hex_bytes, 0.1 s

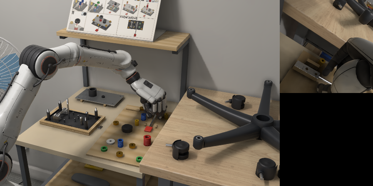R 71 755 1325, 7 100 5, 93 -5 -36, 10, tips 21 44 177, 23 88 178, 7 62 106, -14 57 94, -30 56 84. Base. Camera 785, 0 44 90, 100 -1 0

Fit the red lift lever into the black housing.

800800800800800800FB0800800800800800800800800800800800800800800800800800800
